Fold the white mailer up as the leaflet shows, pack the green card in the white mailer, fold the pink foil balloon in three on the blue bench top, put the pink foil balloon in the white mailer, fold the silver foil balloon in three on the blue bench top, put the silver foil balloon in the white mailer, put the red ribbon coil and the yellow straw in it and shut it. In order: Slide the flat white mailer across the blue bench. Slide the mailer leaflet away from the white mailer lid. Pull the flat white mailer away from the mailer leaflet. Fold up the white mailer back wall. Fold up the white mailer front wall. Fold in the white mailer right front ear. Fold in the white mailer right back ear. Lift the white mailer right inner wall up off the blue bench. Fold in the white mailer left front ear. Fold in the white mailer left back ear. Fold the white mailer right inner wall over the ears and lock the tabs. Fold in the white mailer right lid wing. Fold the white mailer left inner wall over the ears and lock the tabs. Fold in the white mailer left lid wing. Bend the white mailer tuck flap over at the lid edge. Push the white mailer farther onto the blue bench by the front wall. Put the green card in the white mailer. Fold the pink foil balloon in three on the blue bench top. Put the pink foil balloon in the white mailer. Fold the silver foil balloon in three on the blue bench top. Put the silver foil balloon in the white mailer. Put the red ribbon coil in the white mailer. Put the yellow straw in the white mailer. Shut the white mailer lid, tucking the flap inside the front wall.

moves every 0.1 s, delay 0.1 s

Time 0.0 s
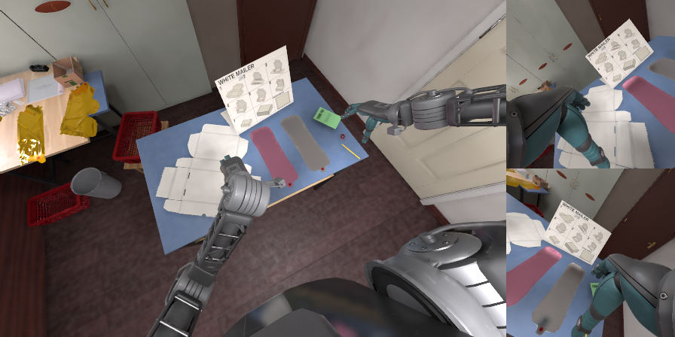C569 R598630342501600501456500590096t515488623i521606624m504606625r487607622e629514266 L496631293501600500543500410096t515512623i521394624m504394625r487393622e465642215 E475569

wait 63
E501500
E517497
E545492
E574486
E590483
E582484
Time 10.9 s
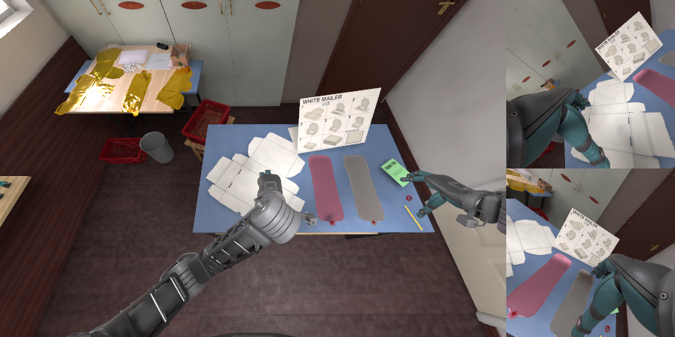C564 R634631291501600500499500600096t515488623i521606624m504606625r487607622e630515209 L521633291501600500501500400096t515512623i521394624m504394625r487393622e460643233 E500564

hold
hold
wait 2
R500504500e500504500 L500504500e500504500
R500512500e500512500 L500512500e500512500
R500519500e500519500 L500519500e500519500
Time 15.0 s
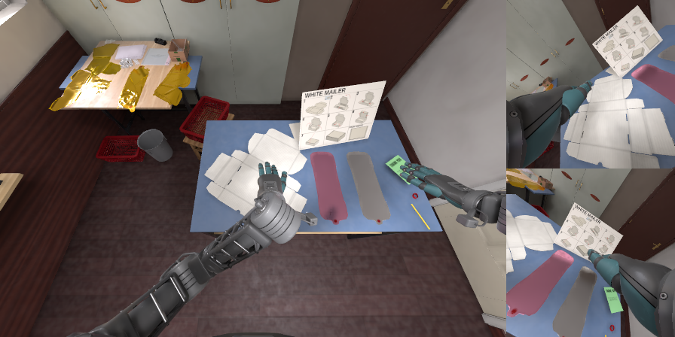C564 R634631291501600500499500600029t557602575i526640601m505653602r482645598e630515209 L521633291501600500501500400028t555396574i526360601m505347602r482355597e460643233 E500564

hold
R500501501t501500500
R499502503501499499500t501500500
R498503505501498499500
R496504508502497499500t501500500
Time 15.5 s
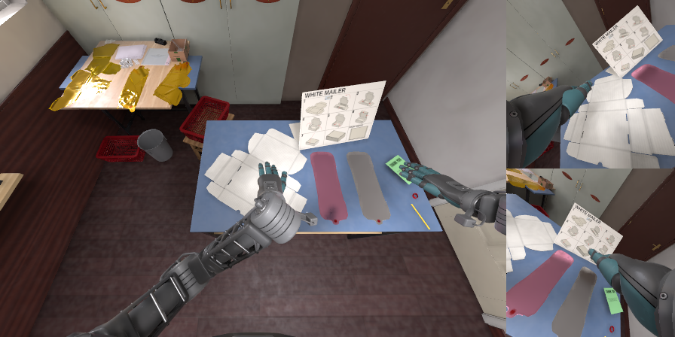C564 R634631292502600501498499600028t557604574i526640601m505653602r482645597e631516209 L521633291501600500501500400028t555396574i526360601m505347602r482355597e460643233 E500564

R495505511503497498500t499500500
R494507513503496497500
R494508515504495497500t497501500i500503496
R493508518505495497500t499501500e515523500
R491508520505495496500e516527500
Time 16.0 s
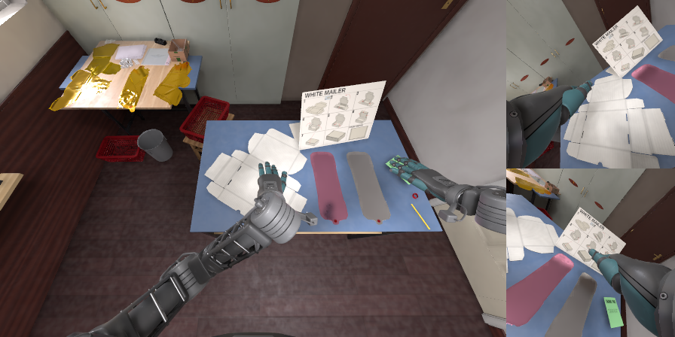C564 R631635299506600507490494599027t556604574i526640601m505653602r482645597e636522211 L521633291501600500501500400028t555396574i526360601m505347602r482355597e460643233 E500564

R490509521505495495500t502499500e517529501
R489509522505495495500e517533502
R489509523505496495500t499500500e516536502
R489509524506496495500e515539502
R489509524505496494500e514542501
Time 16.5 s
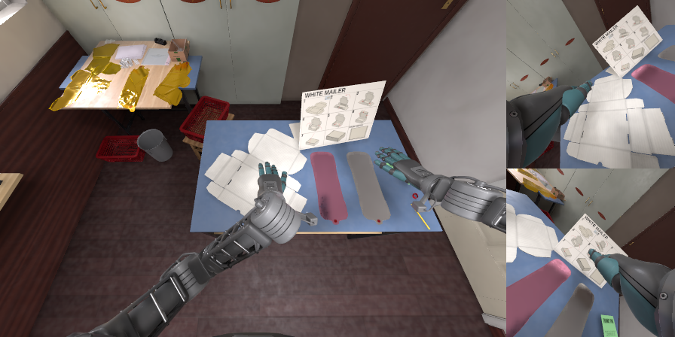C564 R626640311513598516481486597028t556604574i526640601m505653602r482645597e644538212 L521633291501600500501500400028t555396574i526360601m505347602r482355597e460643233 E500564

R489508523505497494500e512545501
R488508522504497495500e509547502
R489507521503498495500e506550502
R491509519502499495500
R491508516501499495500
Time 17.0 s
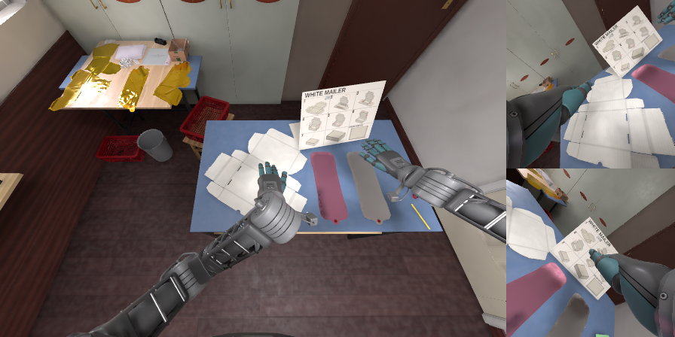C564 R620644323522595524474482595028t555604574i526640601m505653602r482645597e650562213 L521632291501600500501500400028t555396574i526360601m505347602r482355597e460643233 E500564

R492510514499499495500e496552502
R492511511498498496500e492553502
R492513508496498497500e489551501
R492514505495498498500e485550502
R492514503494498498500e482549501
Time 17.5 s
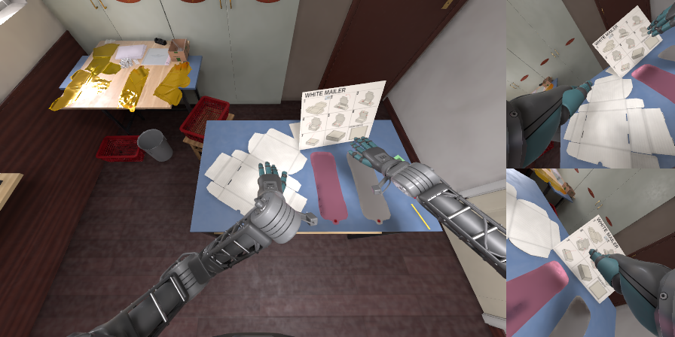C564 R616650329527594520470488595028t555604574i526640601m505653602r482645597e647590214 L521632291501600500501500400028t555396574i526360601m505347602r482355597e460643233 E500564

R491516499493497499500e479548500
R490517497492496501500e476545500
R489519494492495502500e474542500
R487519493492494503500e472539500
R486520491492493503500e470537500
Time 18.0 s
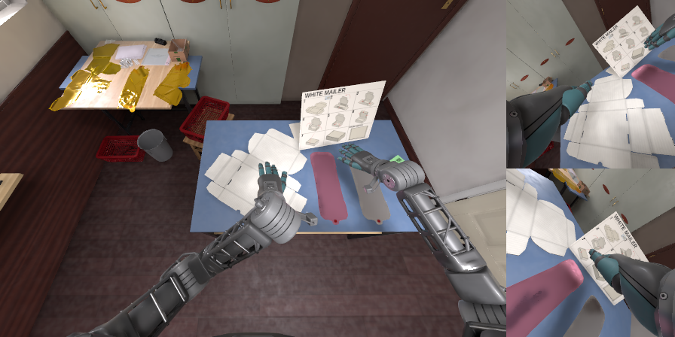C564 R611659327525596509463501593028t555604574i526640601m505653602r482645597e635615215 L521632291501600500501500400028t555396574i526360601m505347602r482355597e460643233 E500564

R485519490492493504500e470533500
R484519488492492505500e470529499
R483517488493492506500e470526499
R483517488494492506500e471523499
R483516488495492506500e472520499
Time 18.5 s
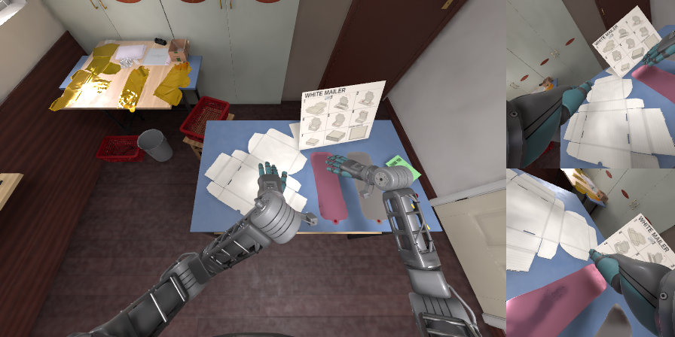C564 R602669321516599499450509586028t555604574i526640601m505653602r482645597e619632214 L521632291501600500501500400028t555396574i526360601m505347602r482355597e460643233 E500564

R483513489496492506500e474517500
R484512490496492506500e476514500
R485511491497493505500e479511500 Li501497496
R487508492498494505500e482509500
R489507493498495504500i501503496e484508500
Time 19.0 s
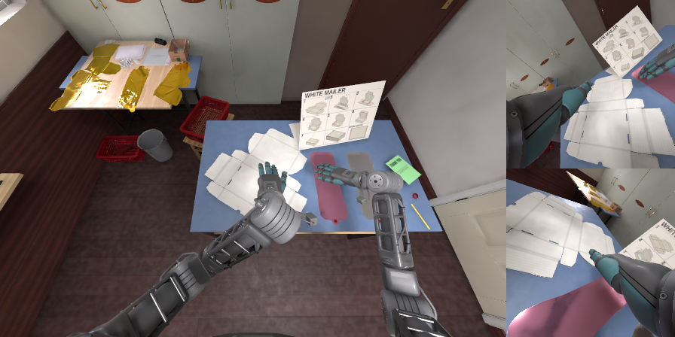C564 R593676315506600493437509577028t555604574i526640601m505653602r482645597e606641214 L521632291501600500501500400028t555396574i526359601m505347602r482355597e460643233 E500564

R491505494498496504500e487506500
R493504496e491504500 Li500497496
R496502498499499501500e495502500
R498501499500499501500i500503496
R500500500
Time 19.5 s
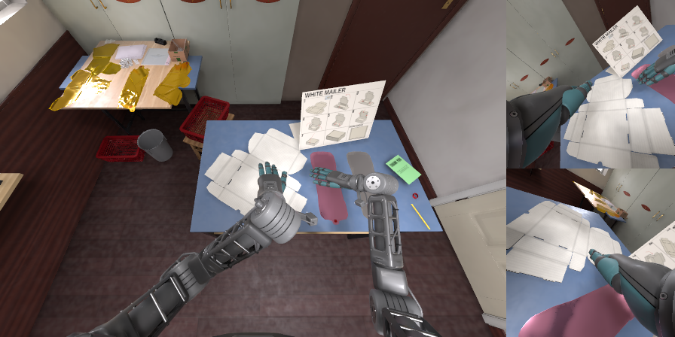C564 R589678313501600491433507573028t555604574i527640601m505653602r482645597e600643214 L521632291501600500501500400028t555396574i526359601m505347602r482355597e460643233 E500564

R500500500500500500500
hold
R500500500
hold
hold
L490510515500504500500e479499511
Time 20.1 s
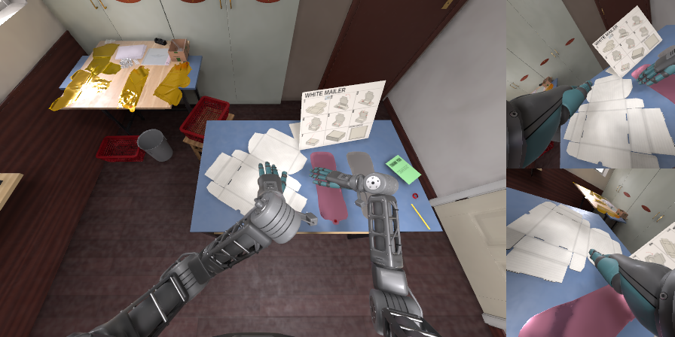C564 R589679313501600491432507573028t555604574i526641601m505653602r482645597e599643214 L521632291501600500501500400028t555396574i526359601m505347602r482355597e460643233 E500564

L480520530499509500500e465500514
L474524538499511500500e463499510
L476523537499511499500e459494515
L477523536499511499500e450487524
L476523538499510499500e453485522
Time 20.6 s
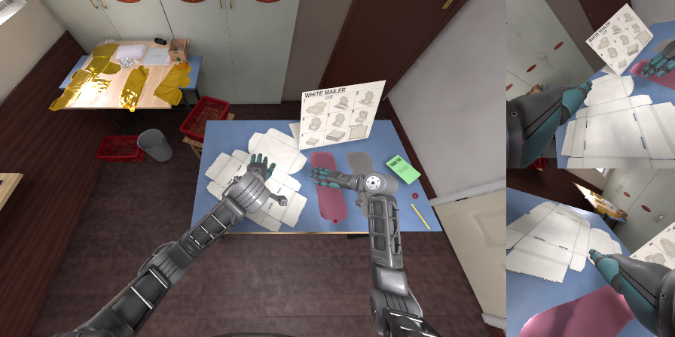C565 R589679313501600491432507573028t555604574i526641601m505653602r482645597e599643214 L511643307501600498484498401028t555396574i526359600m505347602r482355597e444642239 E500564

L475523538499510499500e466488513
L477524536499511499500
L477524536499511499500
L476523536499510499500
L476523536499510500500
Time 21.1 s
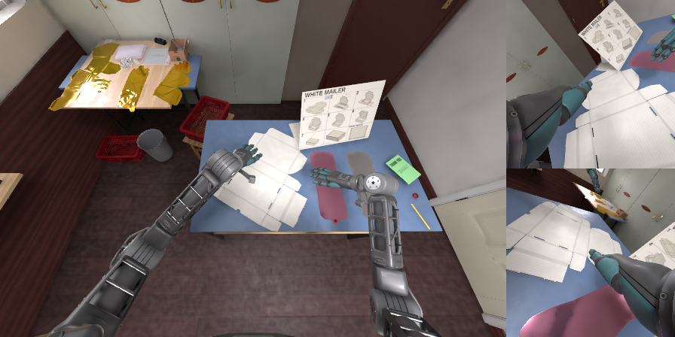C564 R589678313501600492432507573028t555604574i526641601m505653602r482645597e599643214 L498656326501600495465496407028t555396574i526359600m505347602r482355597e426636246 E500564

L477523536499511500500
L477524536499511499500
L477523537499510499500
L477523537500510500500
L477523536500511500500
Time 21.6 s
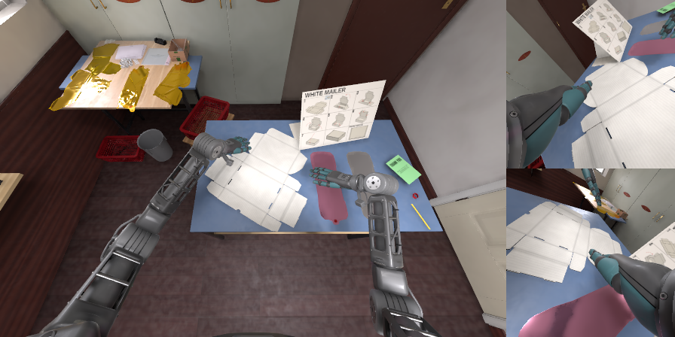C564 R589678313501600492432507573028t555604574i526641601m505653602r482645597e600643214 L485669346500600492447494416028t555396574i526359600m505347602r482355597e423630253 E500564

L477524535499511499500
L478522533499510499500
L487514521500506500500
L495505507
hold
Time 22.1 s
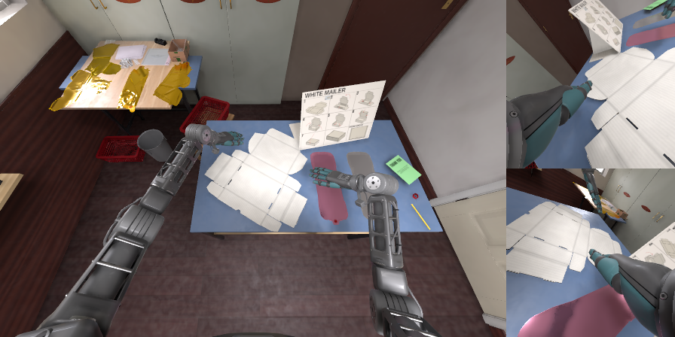C564 R589678313501600492432507573028t555604574i526641600m505653602r482645597e600643213 L476678361500600491434493425028t555396574i526359600m505347602r482355597e428621264 E500564

L499501499
hold
hold
hold
hold
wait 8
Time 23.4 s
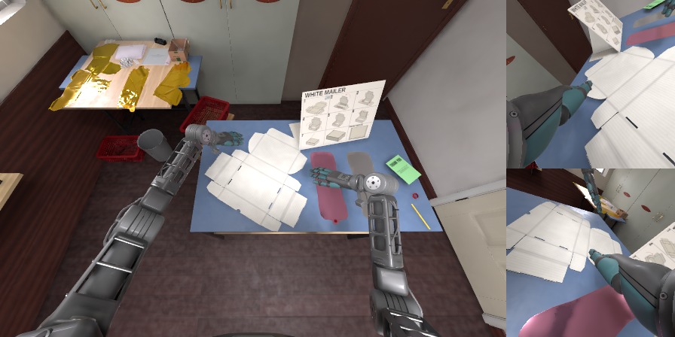C564 R589678313501600491432507573028t555604574i526641600m505653602r482645597e599643214 L475679360499600491434493425029t555396574i526359600m505347602r482355597e428621264 E500564

hold
hold
hold
hold
hold
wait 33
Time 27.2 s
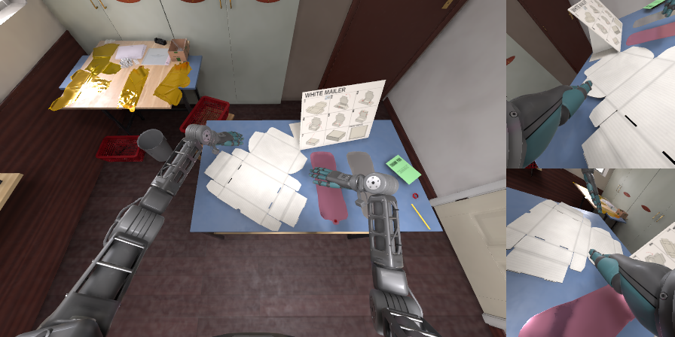C564 R589678313501600491432507573028t555604574i526641600m505653602r482645597e599643214 L475679360499600491434493425029t555396574i526358600m505347602r482355597e428621264 E500564

hold
hold
hold
Li500499499
hold
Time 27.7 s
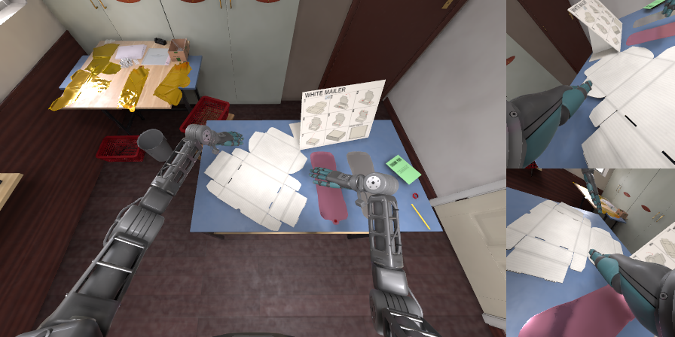C564 R589678313501600491432507573028t555604574i526642600m505653602r482645597e599643214 L475679360499600491434493425029t555396574i526358599m505347602r482355597e428621264 E500564

Li500498497
Li500499498
hold
Li500500499
Li500499499e510505498
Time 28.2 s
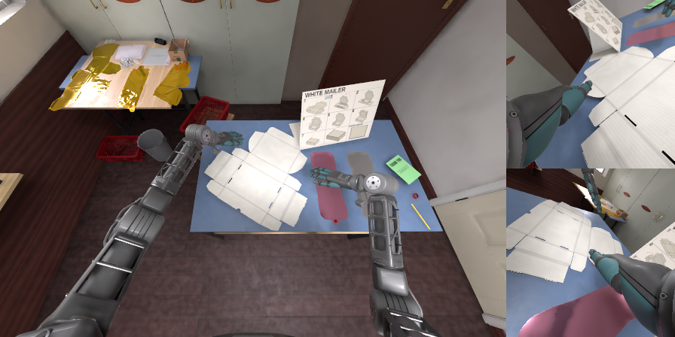C564 R589678313501600491432507573028t555604574i526642600m505653602r482645597e599643214 L475679360499600491434493425028t555396574i526359600m505347602r482355597e428621264 E500564

Ri500501499 Li500499499e517509495
Le518509495
Li500498498e517508496
Ri500501498 Li501497497e518507496
Le517506497
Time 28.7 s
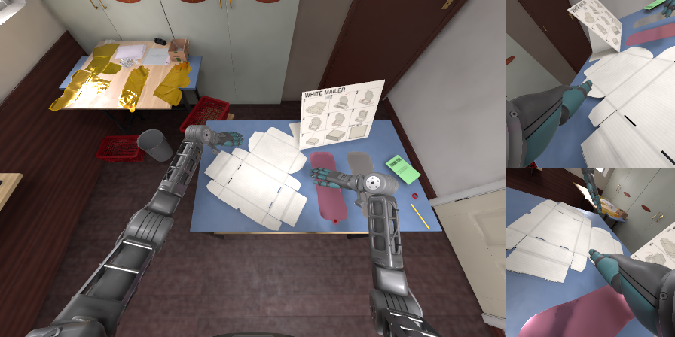C564 R589679313501600491432507573029t555604574i527642599m505653602r482645597e599643213 L475679361500600491434493425029t555396574i526359600m505347602r482355597e436625262 E500564

Li500499498
Ri500500499
L499500501i500500499
Ri500501499 Li500500499
Ri501504495
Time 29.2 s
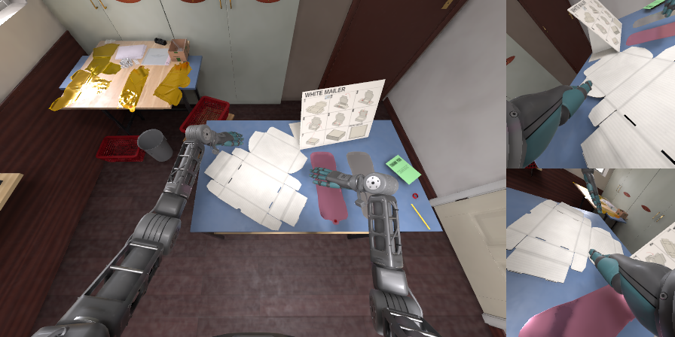C564 R589679313501600491432507573027t555604574i526639602m505653602r482645597e599643213 L475679361499600491434493425028t555396574i526359601m505347602r482355597e440627261 E500564

Li500499499
Li501496495
Ri500503496
R499503501 L500503500
R495516504 L498516502i500497496
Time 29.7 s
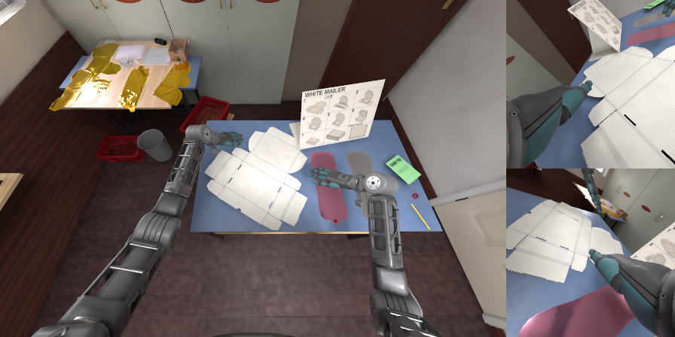C564 R589679313501600491432507573028t555604574i527641601m505653602r482645597e599643213 L475679361499600491434493425028t555396574i527360601m505347602r482355597e440627261 E500564

R491527506 L497528503
R490530505 L498531501
R492527503 L501527498
R494525501 L503525496
R495522500 L503522496
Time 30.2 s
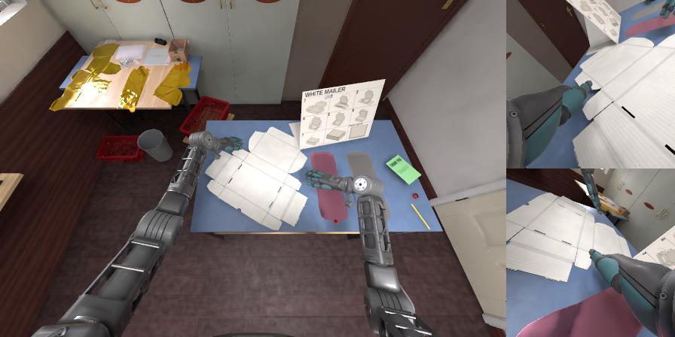C564 R585691315501600491432507573028t555604574i526641601m505653602r482645597e596644215 L475691361499600491434493425028t555396574i526360601m505347602r482355597e442625262 E500564

R497513500 L502513497
L501504499
hold
R500500500
hold
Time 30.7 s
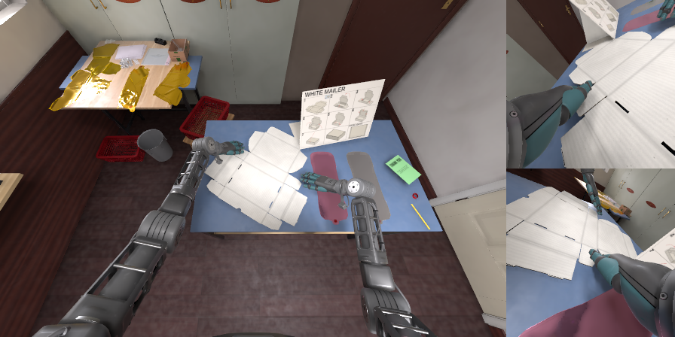C564 R584697315501600491432507573028t555604574i526641600m505653602r482645597e595645214 L476697360499600491434493425028t555396574i526360601m505347602r482355597e443625262 E500564

hold
hold
R500501500 L500501500
R500503500 L500503500
R500505500 L500505500
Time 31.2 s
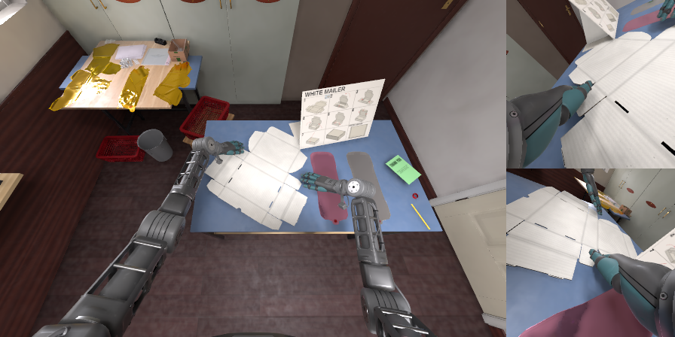C564 R584697315501600491432507573028t555604574i526641600m505653602r482645597e595645214 L476697360499600491434493425028t555396574i526360601m505347602r482355597e443625262 E500564

R500506501 L500506500
R500506501 L500506500
R500505500 L500505500
R500505500 L500505500
R499506499 L500506500
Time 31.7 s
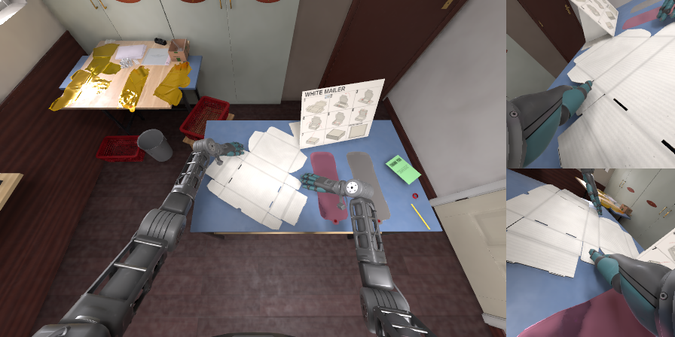C564 R584700315501600492432507573028t555604574i526641600m505653602r482645597e594645215 L476700360499600492434493425028t555396574i526359601m505347602r482355597e444625263 E500564

R499506500 L500506500i501497496
R500506500 L500506500i501497495
R500506500 L500507499
R500506500 L500507499i501497495
R500499500 L500499500i501498495
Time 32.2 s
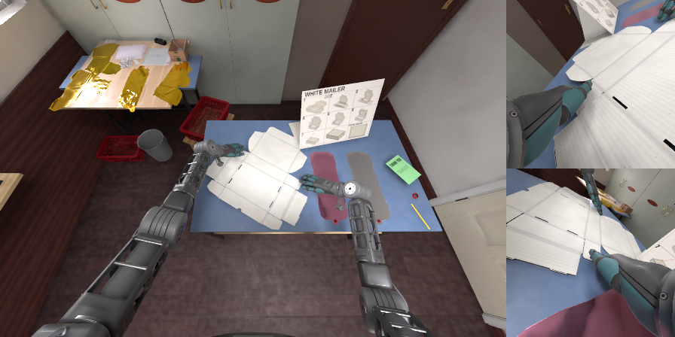C564 R583703315501600491432507573028t555604574i526641600m505653602r482645597e594645215 L476703360500600492434493425029t555396574i527358599m505347602r482355597e445623265 E500564

Rm499500501
Li500501499
Li499500500
Rm500499500 Li500498499
Li500500501
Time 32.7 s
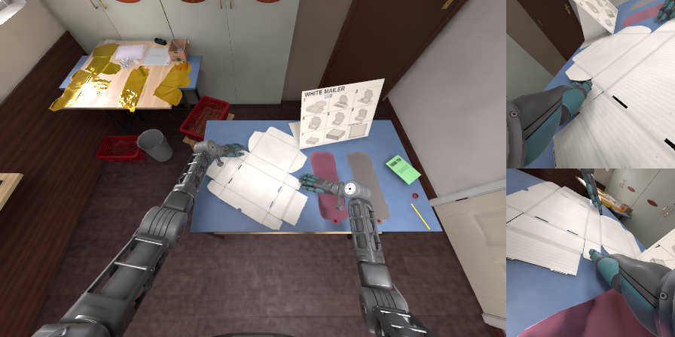C564 R583703315501600492432507573028t555604574i526641600m504654602r482645597e594645215 L476703360499600492434493425030t555396574i527357595m505347602r482355597e445623265 E500564

Li500501502
hold
Rm500502497
R499501499 L501501498
R494502500m500502496 L503502494
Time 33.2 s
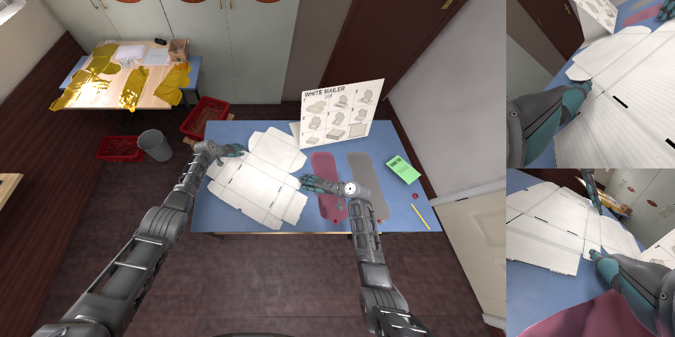C564 R583703315501600492432507573027t555604574i526641600m504652604r482645597e594645215 L476703360499600492434493425030t555396574i527356596m505347602r482355597e445623265 E500564

R488502501m500502496 L506503489
R485502501m501502495 L507503487
R485502501m501502495 L508503487
R485501502m501501496 L508502487
R486501501m501500498 L507501486
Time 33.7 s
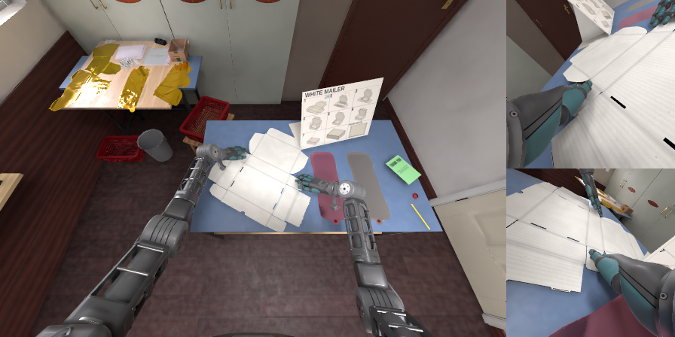C564 R578703316501600492432507573028t555604574i526641600m504654601r482645597e592646215 L479704355500600492434494425030t555396574i526356596m504346601r482355597e445629259 E500564

R490501498 L499501484m500501501
R493501495499500500500i501503496m500499501 L492501483i501501502
R494501494i501503495 L487501480
R494501493i501503495m500500503 L485501477i501502502
R493501492i500503495m500501501 L483502473i501502502m500501502
